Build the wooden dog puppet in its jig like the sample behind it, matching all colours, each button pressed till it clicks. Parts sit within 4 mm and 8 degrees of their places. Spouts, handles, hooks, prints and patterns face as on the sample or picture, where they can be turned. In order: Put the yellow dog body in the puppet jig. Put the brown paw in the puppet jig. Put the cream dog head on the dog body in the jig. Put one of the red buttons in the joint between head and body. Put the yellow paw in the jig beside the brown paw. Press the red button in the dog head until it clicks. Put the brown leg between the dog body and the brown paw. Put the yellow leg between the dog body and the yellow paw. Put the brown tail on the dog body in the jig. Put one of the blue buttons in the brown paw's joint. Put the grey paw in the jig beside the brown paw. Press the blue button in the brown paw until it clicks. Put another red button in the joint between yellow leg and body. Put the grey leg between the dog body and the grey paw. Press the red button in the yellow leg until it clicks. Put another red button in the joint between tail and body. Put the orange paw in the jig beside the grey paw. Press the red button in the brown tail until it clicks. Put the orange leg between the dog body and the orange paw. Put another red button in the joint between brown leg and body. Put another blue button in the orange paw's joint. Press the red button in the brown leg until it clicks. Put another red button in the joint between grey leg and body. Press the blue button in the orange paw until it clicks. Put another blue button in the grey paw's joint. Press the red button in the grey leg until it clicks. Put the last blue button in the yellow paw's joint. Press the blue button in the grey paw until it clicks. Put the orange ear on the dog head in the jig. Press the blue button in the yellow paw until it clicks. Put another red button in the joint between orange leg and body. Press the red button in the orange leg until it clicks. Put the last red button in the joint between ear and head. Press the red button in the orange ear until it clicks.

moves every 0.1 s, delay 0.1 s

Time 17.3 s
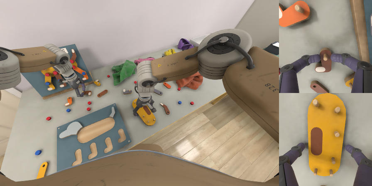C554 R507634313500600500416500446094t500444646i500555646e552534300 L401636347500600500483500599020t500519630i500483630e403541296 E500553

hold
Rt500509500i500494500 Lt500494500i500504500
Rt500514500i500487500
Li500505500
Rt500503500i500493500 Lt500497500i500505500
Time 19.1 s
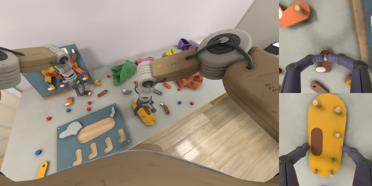C554 R507634313500600500416500446073t500456646i500545647e552534300 L401636347500600500483500599003t500510629i500491630e403541296 E500553

R501493499500498500500 L501495497
R502487498500489500500 L504491495500503500500
R503483497500479500500 L508487491500509500500
R503479496501471500500 L517485482500521500500
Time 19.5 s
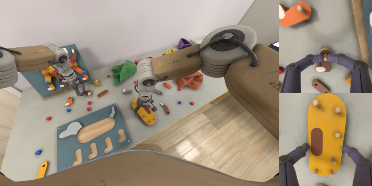C554 R508631312500600500421500438073t500456646i500545647e552533300 L402634346500600500486500599003t500510629i500491630e402540296 E500553

R504480496501467500500 L527485473500534500500
R503484496500474500500e499483497 L534485465500545500500
R503490498499485500500e497488497 L537485462500550500500
R501495499500493500500e499495499 L539485461499552500500
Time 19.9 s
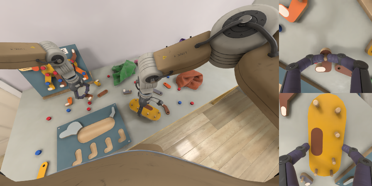C554 R508625312500600500451500413073t500456646i500545647e553525300 L413628335500600501537500593003t500510629i500491630e394532292 E500553

R501498499e499501500 L540486461499552500500
Re499502500 L540487460499552500500
L540489459499553500500
L540493460499553500500
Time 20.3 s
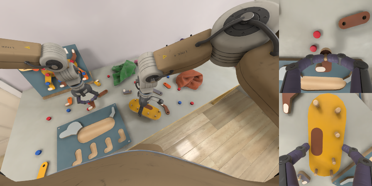C554 R508624312500600500455500411073t500456646i500545647e553523299 L429623320499600501590500544003t500510629i500491630e394524290 E500553

R501498499 L540496461499553500500
L537498464499548500500
L532498468499541500500
L522499478499528499500e519497507
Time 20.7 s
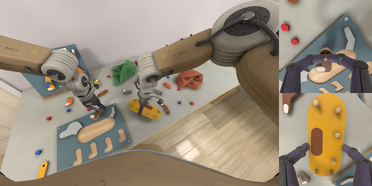C554 R508624312500600500454500411073t500456646i500545647e552523299 L444622305499600501597501474003t500510629i500491630e401521294 E500553

L512499487499516499500
hold
hold
hold
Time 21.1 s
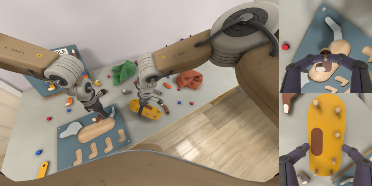C554 R508625312500600500454500411073t500456646i500545647e552524299 L448623300500600500589500454003t500510629i500491630e406520296 E500553

hold
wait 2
L501499500
hold
hold
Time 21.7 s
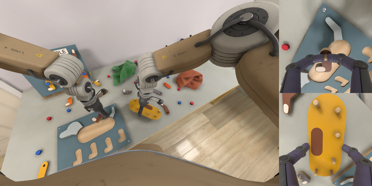C554 R508625312500600500454500411073t500456646i500545647e552524299 L448623301500600500589500455003t500510629i500491630e406520296 E500553

hold
B500500502
B500500509
B500499519
B500498530
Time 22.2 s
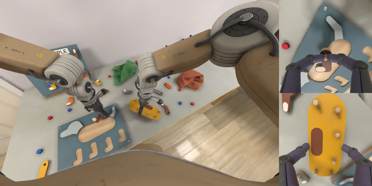C554 R508625312500600500454500411073t500456646i500545647e553524299 L448623301500600500589500455003t500510629i500491630e406520296 E500553

B500497540
B500496549
B500496558
B501496565
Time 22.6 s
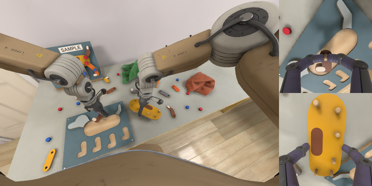C554 R508625312500600500454500411073t500456646i500545647e554524298 L448623301500600500589500455003t500510629i500491630e407520298 E500553

B501495570
B501495576
B500494581
B500494584
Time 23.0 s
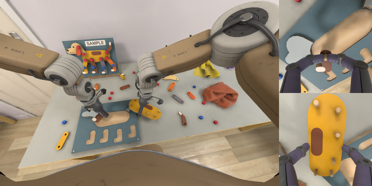C554 R508625312500600500454500411073t500456646i500545647e554524298 L448623301500600500589500455003t500510629i500491630e407520298 E500553

B500494585
B501495586
B501494584
B501494579
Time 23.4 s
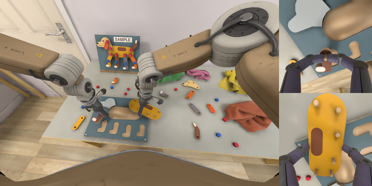C554 R508625312500600500454500411073t500456646i500545647e554524298 L448623301500600500589500455003t500510629i500491630e407520298 E500553

B500495577
B500496572
B500496565
B501496558
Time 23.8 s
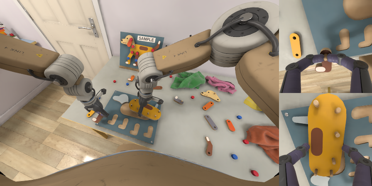C554 R508625312500600500454500411073t500456646i500545647e554524298 L448623301500600500589500455003t500510629i500491630e407520298 E500553

B500496549
B500497540
B500498529
B500499519
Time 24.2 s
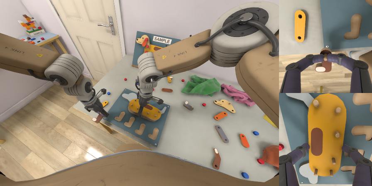C554 R508625312500600500454500411073t500456646i500545647e553524299 L448623301500600500589500455003t500510629i500491630e406520297 E500553

B500499508
hold
hold
hold
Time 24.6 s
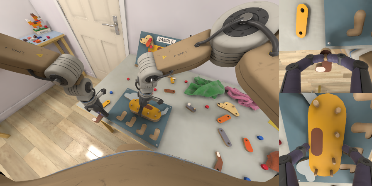C554 R508625312500600500454500411073t500456646i500545647e552524299 L448623301500600500589500455003t500510629i500491630e406520296 E500553

hold
R502500499
R503503499
R503508499499500500500
R502512500
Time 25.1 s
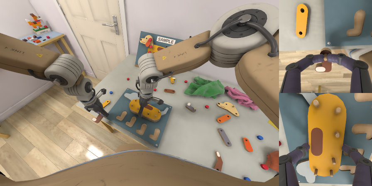C554 R509626312500600500454500411073t500456646i500545647e553524300 L448623301500600500589500455003t500510629i500491630e406520296 E500553

R502510500
R502506499
hold
hold
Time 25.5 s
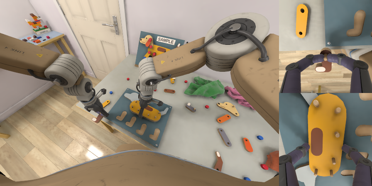C554 R509630312500600499454499411073t500456646i500545647e552527300 L448623301500600500589500455003t500510629i500491630e406520296 E500553

hold
R500499499
R500500499 Lt500488493i500520485
R500501499
R501501499
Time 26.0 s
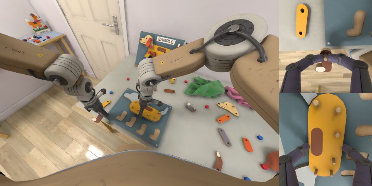C554 R509631312500600499454499411073t500456646i500545647e552528300 L448623301500600500589500455003t500510629i500491630e406520296 E500553

R501501499e501507501
R501501499e503510502
hold
hold
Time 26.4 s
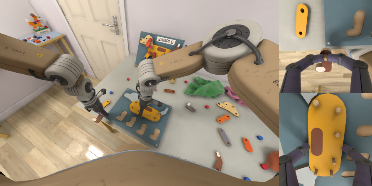C554 R509632312500600499454499411073t500456646i500545647e552530300 L448623301500600500589500455003t500510629i500491630e406520296 E500553

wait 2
R501499499t500520497i500471495
Rt500507500i500490500
Rt500499500i500501500
R501498499t500497500i500503500
Rt500495500i500504500
Rt500493500i500506500
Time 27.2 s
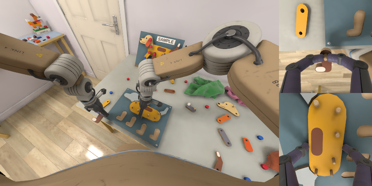C554 R509632312500600499454499411078t500453646i500547647e553531301 L448623301500600500589500455003t500510629i500491630e406520296 E500553

Ri500504500
Rt500498500
hold
hold
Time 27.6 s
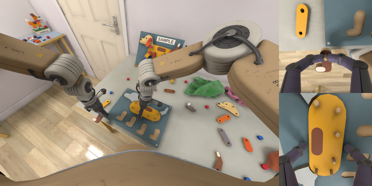C554 R509632312500600499454499411088t500448646i500552647e553531301 L448623301500600500589500455003t500510629i500491630e406520296 E500553

hold
R501498499
R501497499
R501493499
R501488499
R501478499
R501470499
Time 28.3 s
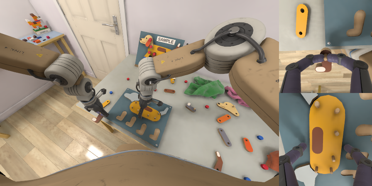C554 R509629312500600499454500411088t500448646i500552647e553529300 L448623301500600500589500455003t500510629i500491630e406520296 E500553

R501473498
R501482498
R501491499
hold
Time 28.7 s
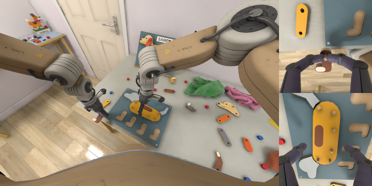C554 R509620312500600500454500411088t500448646i500552647e555523300 L448623301500600500589500455003t500510629i500491630e406520296 E500553

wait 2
Rt500499500i500501500
Rt500493501i500506501
Rt500485501i500514501
Rt500481500i500519500
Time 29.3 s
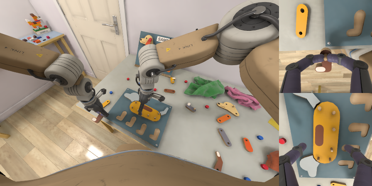C554 R509619312500600499454499411092t500446646i500554647e555522300 L448623301500600500589500455003t500510629i500491630e406520296 E500553

Rt500488500i500516499
Rt500494500
Rt500496499
Rt500497499
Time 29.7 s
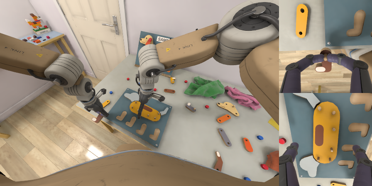C554 R509619312500600499454499411126t500428647i500574647e555522300 L448623301500600500589500455003t500510629i500491630e406520296 E500553

Rt500499499
R504499499t500512500i500488500 L503499499
R508499499500501500500 L507499499
R520499500500504500500t500511500i500489500 L517500498
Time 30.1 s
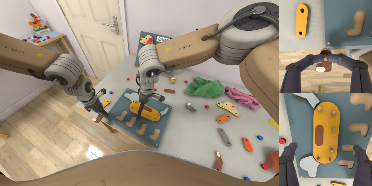C554 R509619312500600499454499411126t500428646i500572647e555522300 L448623301500600500589500455003t500510629i500491630e406520296 E500553

R537499501500507500500t500507499i500490499 L531501498
R554499502501510500500t500506500i500489500 L544502498
R564499502501512500500t500505500i500489500e556493500 L552502497
R568498502500513500500t500506500i500488500 L555502497
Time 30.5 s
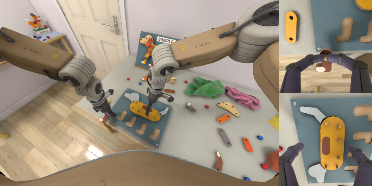C554 R523619313500600500447500415098t500442646i500556647e568522302 L459624301500600500589500455003t500510629i500491630e417521299 E500553

R567498502499513500500t500507500i500488497 L555502497
R568499503499513500500t500508500i500489492 L553503497
R568499503500513500500t500508500i500487485 L549503497t500489493i500521484
R567499502500513499500t500508498i500489487 L537502497
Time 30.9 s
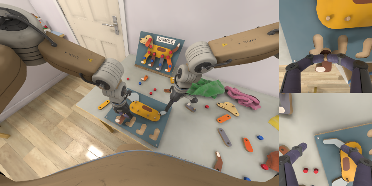C554 R550619314499600500432499427075t500450646i500541644e593520298 L481625300500600500589500455003t500510629i500491630e437525301 E500553

R567499502500514499500t500508494i500489491 L523500498
R566498503500513499500t500508491i500490497 L509500499
R566498503500513499500t500510488i500489499
R565499503500513499500t500511489i500495500e535513472
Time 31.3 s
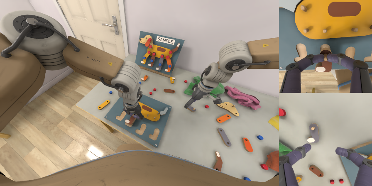C554 R578619316499600500419499441051t500460641i500527631e614521287 L492626300500600500589500455003t500510629i500491630e447527300 E500553

R566499503500513499500t500509493i500495500e533515471
R567499502500513499500t500507497i500496500e525510474
R567498502500513499500t500505499
R565498503501513499500t500505500
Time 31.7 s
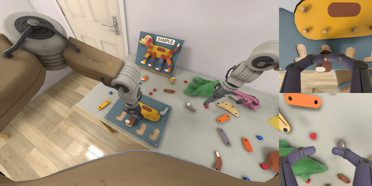C554 R606620318499600499410499457031t500472630i500520631e628526275 L492626300500600500589500455003t500510629i500491630e447527300 E500553

R566498503501514499500t500503500
R566498503500513498500t500505498i500494497
R565498504500513498500t500504500i500500501
R556498504501511499500t500502500i500497499
